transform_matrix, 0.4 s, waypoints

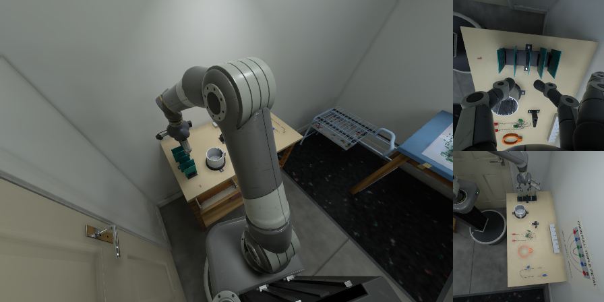R 583 224 175, 10 3 -99, 94 33 11, 37, tips 0 -40 176, 30 121 161, 0 21 178, -30 121 161. Camera 14 138 777, 62 -16 -77, -25 -97 0
matrix: -0.335 0.937 0.103 0.583 0.942 0.334 0.028 0.224 -0.008 0.106 -0.994 0.175; gripper: 0.037; thumb: 0.000 -0.040 0.176; index: 0.030 0.121 0.161; middle: 0.000 0.021 0.178; ring: -0.030 0.121 0.161

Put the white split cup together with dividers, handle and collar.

matrix: -0.305 0.946 0.110 0.588 0.952 0.303 0.035 0.245 -0.001 0.116 -0.993 0.125; gripper: 0.022; thumb: 0.000 -0.030 0.175; index: 0.030 0.125 0.157; middle: 0.000 0.017 0.177; ring: -0.030 0.125 0.157
